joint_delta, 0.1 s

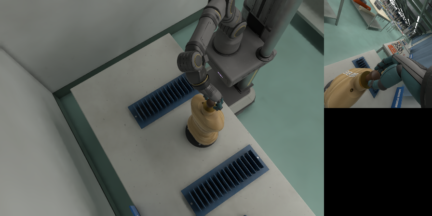R joints -3 23 34 65 22 84 -73, 407 288 408, 1 0 -100, -27 96 0, 32, tips 13 17 105, 18 61 106, 4 62 106. Torso joints 484. Base. Camera 714 523 1302, -15 -33 -93, -84 54 -6

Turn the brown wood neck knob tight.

R449620524335452658388499t500501500i500500500 B500500500
